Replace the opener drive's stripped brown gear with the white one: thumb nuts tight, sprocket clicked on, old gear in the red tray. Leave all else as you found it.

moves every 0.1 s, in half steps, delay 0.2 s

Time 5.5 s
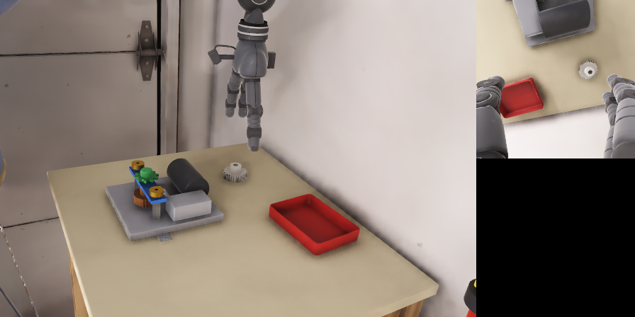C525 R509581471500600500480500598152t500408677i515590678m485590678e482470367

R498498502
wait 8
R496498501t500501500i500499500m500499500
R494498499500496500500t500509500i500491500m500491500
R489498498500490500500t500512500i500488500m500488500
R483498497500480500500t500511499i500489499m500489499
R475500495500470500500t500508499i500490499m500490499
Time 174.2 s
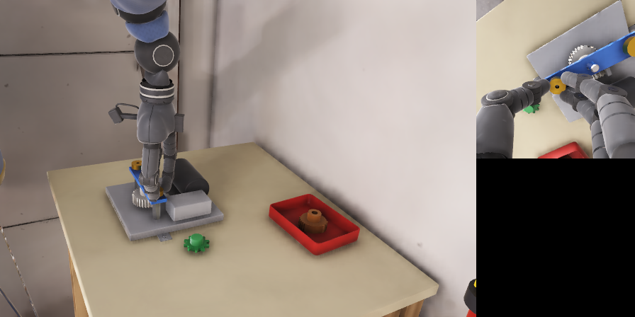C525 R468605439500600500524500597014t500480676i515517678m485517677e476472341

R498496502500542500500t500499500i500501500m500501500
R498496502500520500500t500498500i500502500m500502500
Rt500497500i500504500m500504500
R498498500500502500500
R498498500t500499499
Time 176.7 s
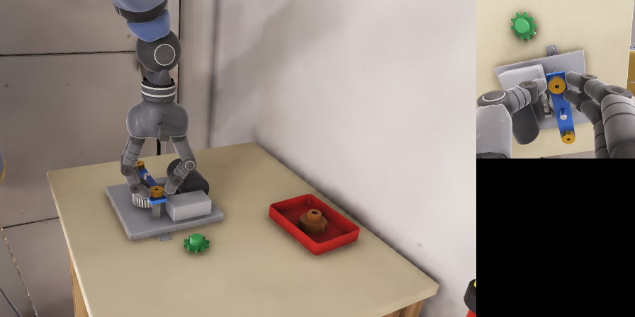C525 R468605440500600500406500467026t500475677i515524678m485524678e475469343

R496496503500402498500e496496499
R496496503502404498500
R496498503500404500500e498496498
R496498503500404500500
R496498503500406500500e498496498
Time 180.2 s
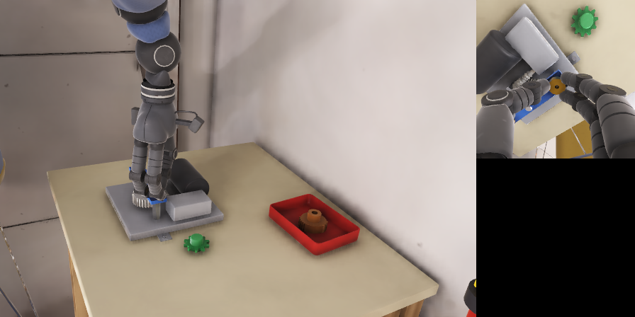C525 R468605440499600500467500406014t500480676i515517678m485517677e474467344

R500496500500594500500
R500496500500594500500e502508491
R498496500500594500500
R498496500498594500500e503508493
R498496500498594500500
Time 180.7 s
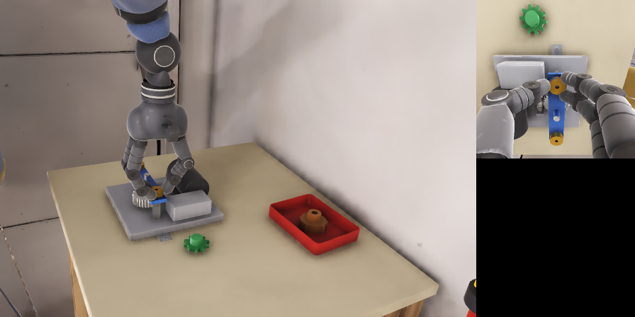C525 R468605440500600500406500465014t500480676i515517678m485517677e475469343

R498496500500594500500e501506492
R498496498500594500500
R496496501500592500500e502508491
R496496501500594500500
R496496501498588500500t500515494i500487495m500488495e503506493
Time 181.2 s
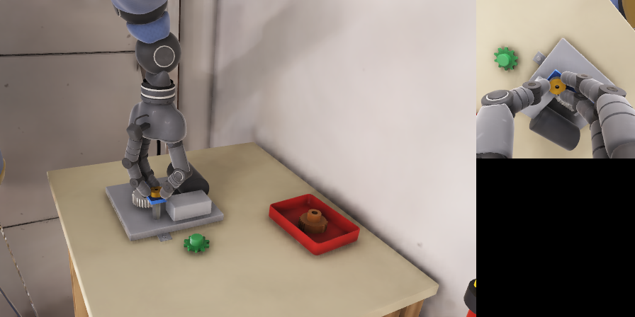C525 R468605439500600500414500550014t500480676i515517678m485517677e476470342

R496496501498572500500t500513495i500489496m500489496
R496496503500560498500i500490496m500489496
R498496500500556498500t500514494i500488495m500488495e501504494
R498496500500556500500t500517493i500487494m500487495
R498496502500556500500t500517493i500486494m500485494
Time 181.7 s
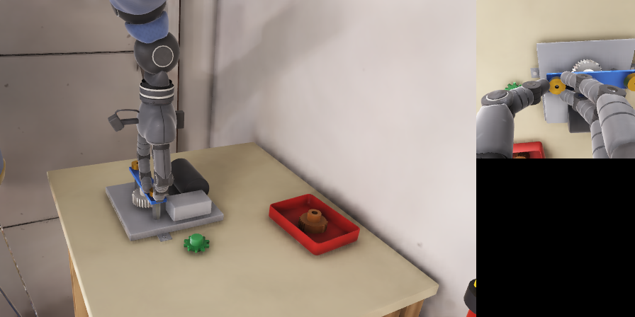C525 R468605439500600500467500594015t500480676i515517678m485517678e476472341

R498496502500550500500e499504496
R498498500500496500500
hold
hold
hold
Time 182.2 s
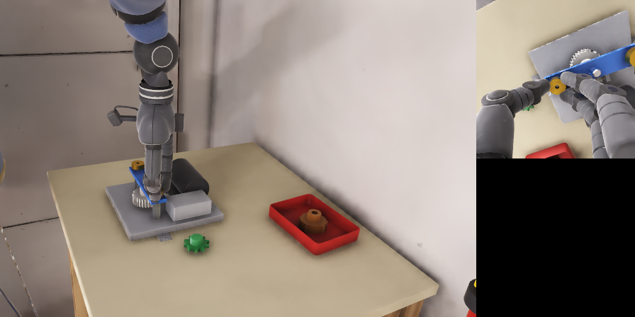C525 R468605439500600500490500600014t500480676i515517678m485517677e476472341

hold
R498498502500510500500
R498498502498522500500
R498498500498528500500t500515494i500488495m500488496
R498498500500528500500t500516493i500487494m500487495
R498498500500500500500t500517493m500486495
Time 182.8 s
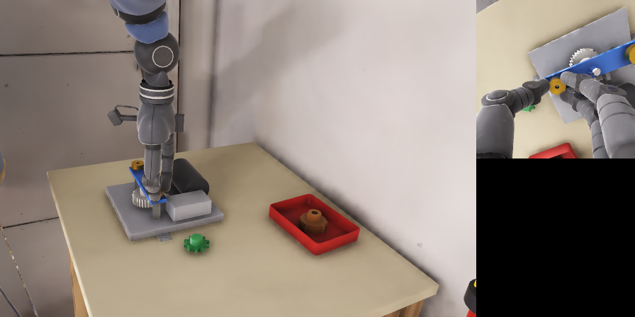C525 R468605439500600500500500600014t500480676i515517677m485517677e477472341

Rm500485494
R498498502i500486495
hold
hold
Rt500516493i500487495m500486495
Rt500508497i500494498m500493498
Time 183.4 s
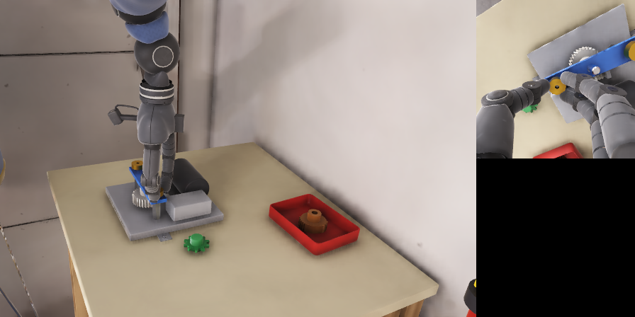C525 R468605439500600500502500600016t500479676i515517678m485518678e477473341

Rt500499500i500501500m500501500
Rt500498500i500502500m500502500
R498498500500502498500t500498500i500503500m500503500
Rt500497500i500503500m500503500
Ri500503500
R498496502t500499500
R498484502
R498470502500498500500t500497500i500506500m500504500
R498462500500484500500t500489500i500513500m500512500e479480486
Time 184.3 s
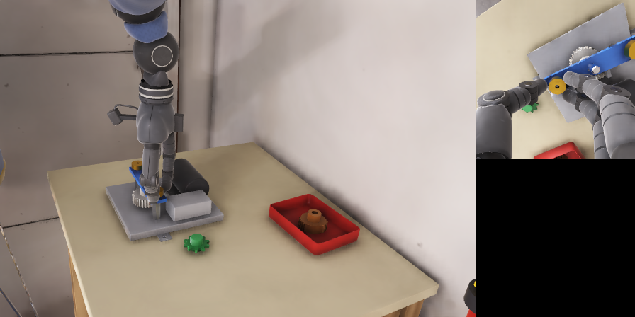C525 R468605439500600500503500600024t500475676i515521678m485522678e477473341

R500462500500466500500e477478484
R507476495500444500500e484492481
R516490489500424500500e492502477
R525498481500416500500e495508472
R534498475500418500500m500501500e492508469
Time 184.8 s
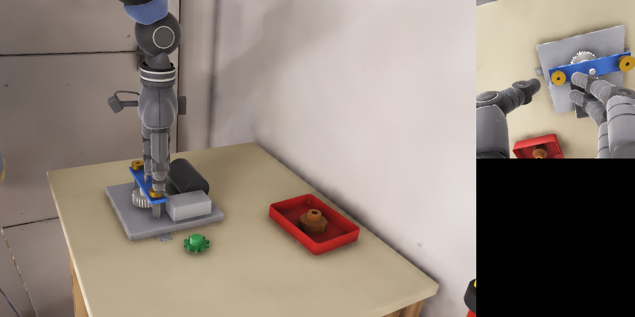C525 R469598438500600500471500596046t500465676i515534678m485533678e472468338

R538498473500420498500e492510467
R541500470500420498500e492512467
R543504468500420498500e492512467
R543506470500422498500e495514471
R538518473500420498500e502518477
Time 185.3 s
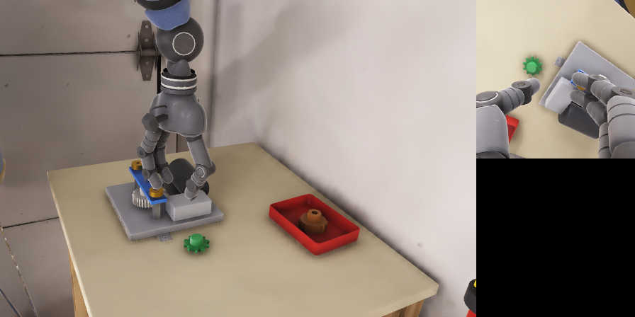C525 R480598430500600500412500548047t500465676i515534678m485534678e470470330

R534532477500418498500e507520484
R527542481500418498500e513524492
R518550487500418498500e518526497
R509544492500436498500e518528497
R502526498500466498500e517532493
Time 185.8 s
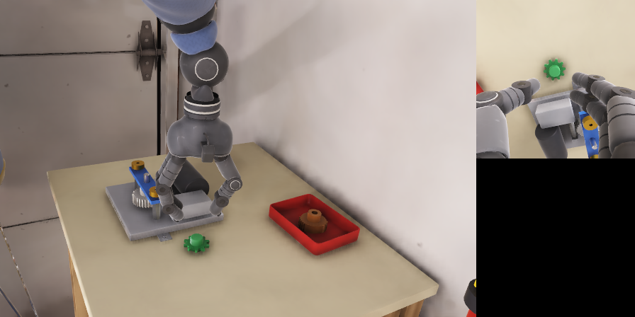C525 R490606424500600501403500475047t500464676i515534678m485534678e471474325

R498510500500488500500e512526490
Re507514493
hold
R496498503500500498500
hold
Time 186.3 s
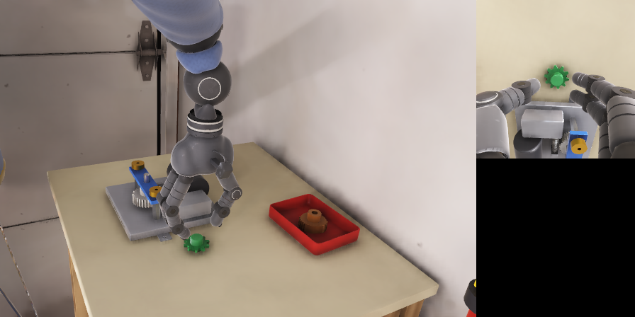C525 R491612423500600500412500453047t500464676i515534678m485534678e474479325

hold
R498508500
R496520501
R496534501e523544494
R496544501e530564488
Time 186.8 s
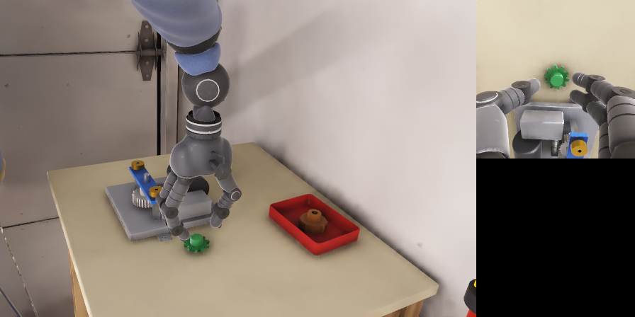C525 R490614423500600500412500452047t500464676i515534678m485534678e475480325

R498538500e523550492
R498522502t500504500i500496500m500496500e513528495
R496506503
Rt500504500i500496500m500496500
Rt500501500i500496500m500496500
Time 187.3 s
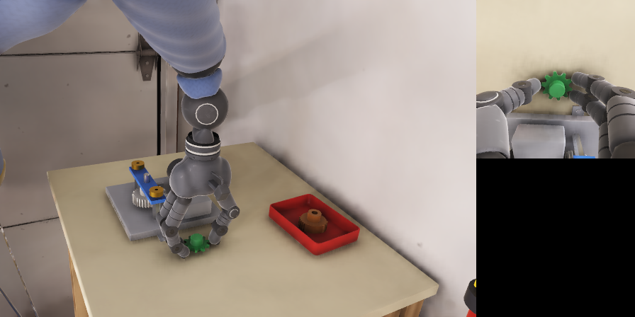C525 R490622423500600500412500452044t500466676i515533678m485533678e480490325

R498502502t500499500i500496500m500496500
Ri500496500m500501500
Ri500500501m500501500
Rt500504500i500498500m500497500
Rt500509498i500495499m500493499
Rt500512497i500492498m500491498
R498500500i500491498
R498498500t500511497i500491498m500490498
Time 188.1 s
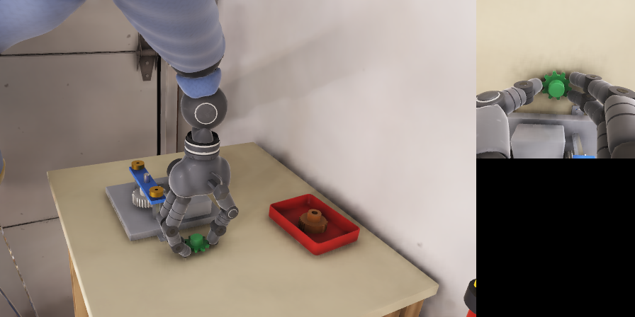C525 R490622423500600500412500452039t500468676i515530678m485530678e480490325

hold
hold
R498484502
R498468502
R496442503
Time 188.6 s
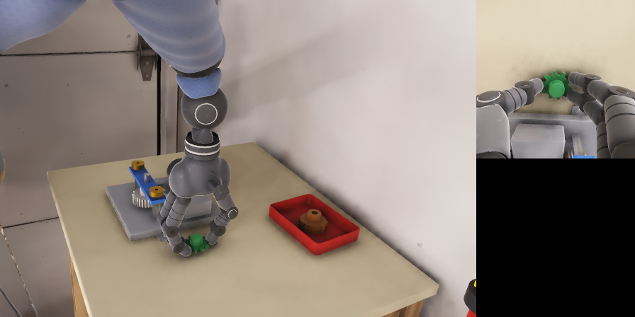C525 R490622423500600500412500452037t500469676i515529678m485529678e480490325

R494420503e469460485
R491414508e466454490
R481422520e474460501
R463446541e493468526
R442470562e509472549
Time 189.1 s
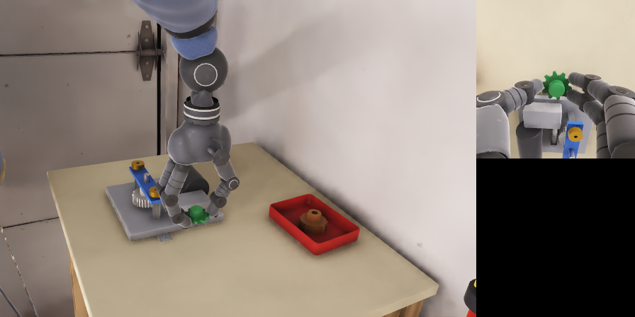C525 R489605424501600501412501452037t500469676i515529678m485529678e474481322

R427486579e519476570
R420494584e523480581
R416498585e524482585
R423498579e519486582
R440498560e514492563
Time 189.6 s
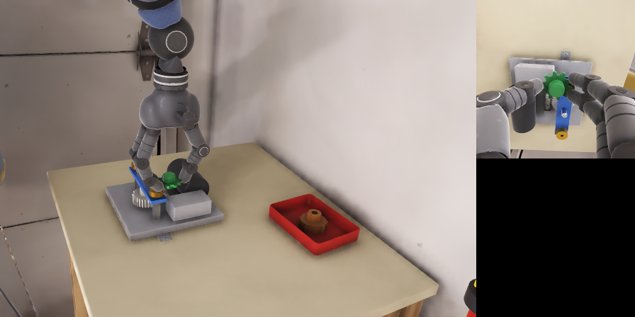C525 R472599442501600500412501453037t500469676i515529678m485529678e476472338

R461498540e511498537
R479498520e506504513
Re504506497
hold
hold
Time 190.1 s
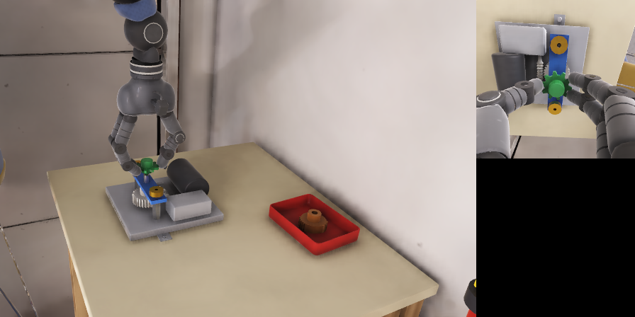C525 R461599453501600500412501453037t500469676i515529678m485529678e479469355

hold
R498500502
R498502502
R498506502
R496508503
R496508501
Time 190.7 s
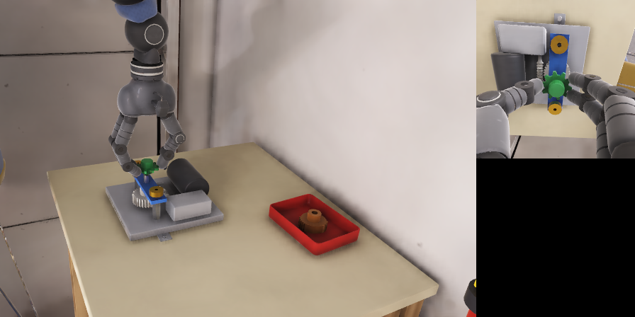C525 R461600453500600500412500452037t500469676i515529678m485529678e479469355

R498508500
R498508500
R498510502
R498510502
R498510502
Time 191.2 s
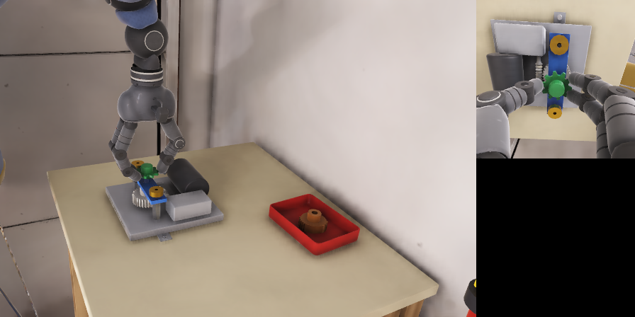C525 R461603453500600500412500452037t500469676i515529678m485529678e481471356

R498508502
R498508500
R498496500
hold
hold
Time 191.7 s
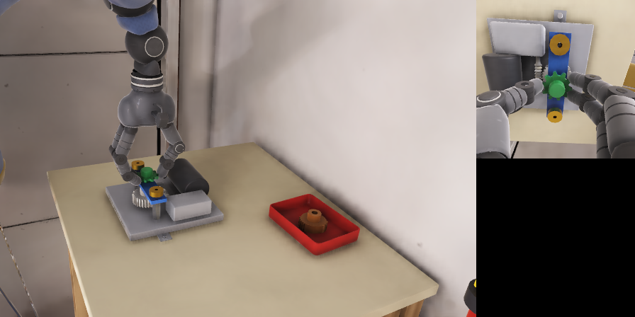C525 R461605454500600500412500452037t500469676i515529677m485529678e482473356

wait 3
R498498502t500507498i500495499m500494498
R500498502t500502500i500499500m500498500
R500494502t500499500i500501500m500501500
R500488502t500498500i500501500m500501500
R498480502
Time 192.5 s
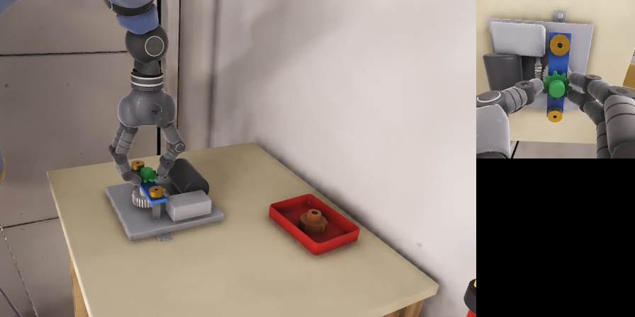C525 R461605453500600500412500452038t500469676i515530678m485530678e482473356

R498478502t500504500
R498484502t500511501
R498492502t500511500
Rt500501499i500496499m500496499
Rt500503498i500490499m500490499
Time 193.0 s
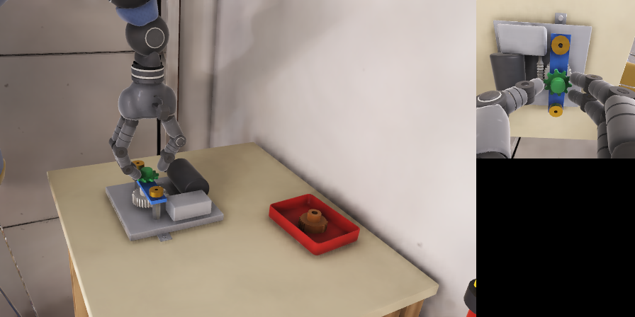C525 R461601454500600500412500452034t500475677i515531678m485531678e480471355

Rt500503500i500493500m500493500
Rt500503501i500491501m500491501
Rt500502501i500497501m500496501
Rt500504500i500496500m500495500
R496500501t500504500i500495500m500494500
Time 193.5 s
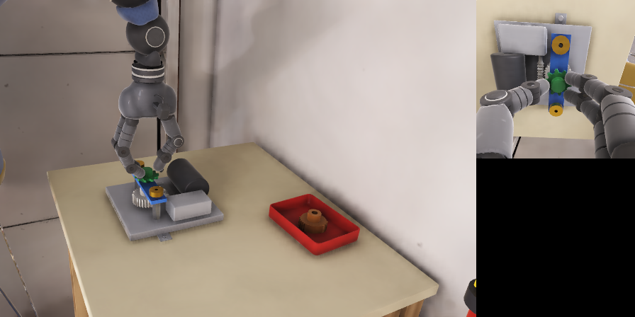C525 R461601454500600500412500452021t500479676i515523678m485523678e480471355

R496504501t500504500i500495500m500494500
R498508502t500499500i500495500m500499500
R498510502i500494500
R498514502t500504499i500497499m500495499
R498518502t500510497i500495498m500493498
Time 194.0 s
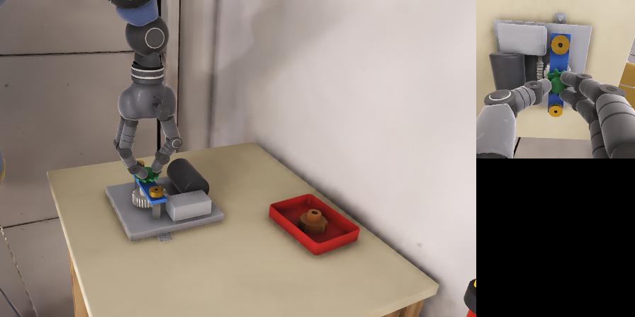C525 R461601454500600500412500452013t500482677i515517678m485517679e481471355

R500522502t500513496i500491497m500489497
R500498502500500500500t500513495
hold
Ri500493497
Rm500489496
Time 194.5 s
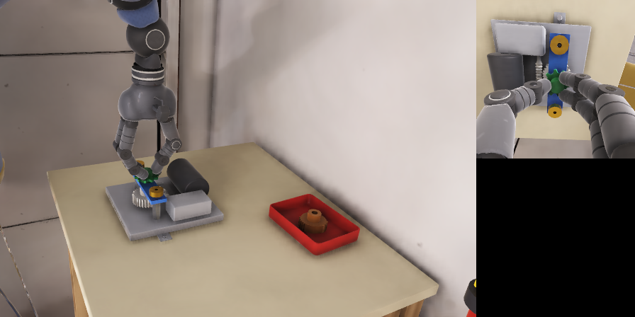C525 R461602453499600500412499452010t500482677i515514677m485516678e481472355

hold
hold
R498498502
R498496502
R498494502
R498492502
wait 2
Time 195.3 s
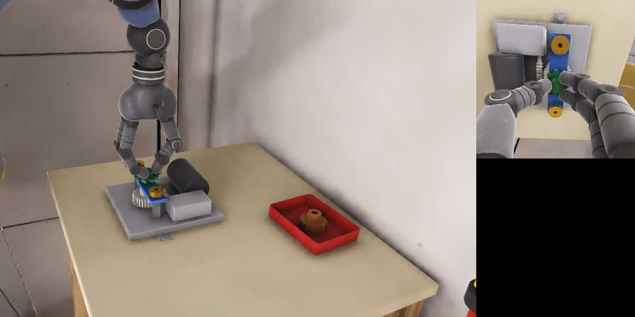C525 R461602454499600500412500452010t500483677i515514677m485516678e481472355

hold
R498498500
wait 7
R498496502t500507497i500495498m500491497
R498492502t500502499i500499499m500497499
R498480502t500499500i500501500m500501500
R496464501t500498500i500502500m500502500
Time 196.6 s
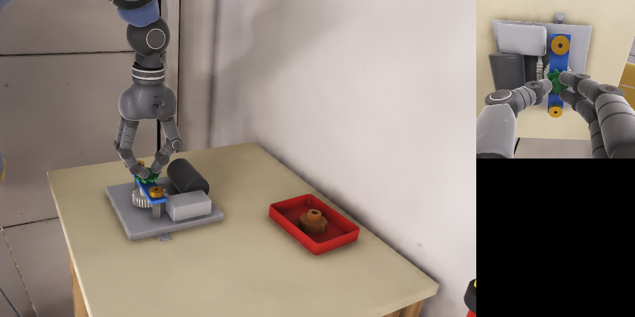C525 R461601454500600500412500452010t500483676i515514677m485517678e481472355

R489442498t500496500i500504500m500504500
R476422490t500488500i500512501m500511500e459460463
R453410476t500481500i500520501m500518500e444450449
R433410466t500476501i500526501m500523500e440452440
R433424466t500477500i500525500m500523499e447464445
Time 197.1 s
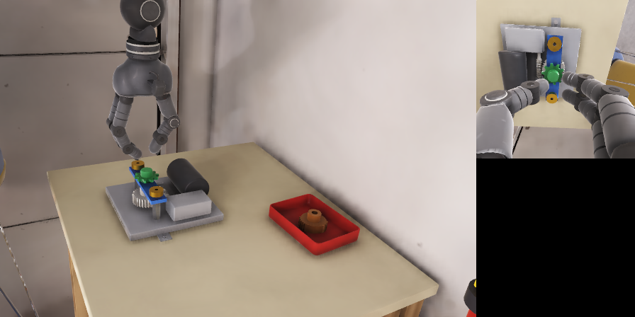C525 R458587452500600500412500452025t500475676i515522678m485524678e475466350

R446446473e462478458
R471472487e479490475
R489488498t500497500e494498487
hold
hold
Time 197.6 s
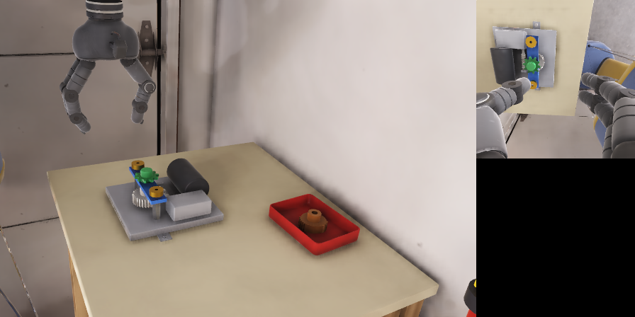C525 R445573445500600501412501452078t500449676i515550678m485550678e462456339

hold
hold
hold
hold
hold
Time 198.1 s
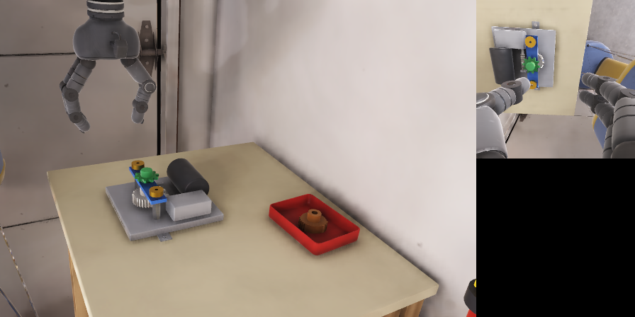C525 R445573445500600500412500452079t500448677i515550678m485550678e462456339

hold
hold
hold
hold
hold
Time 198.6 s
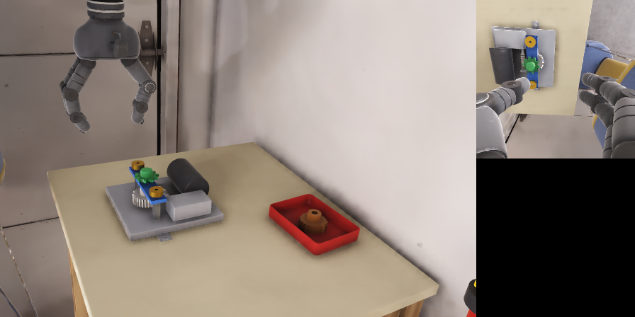C525 R445573445500600500412500452079t500448677i515550678m485550678e462456339

done
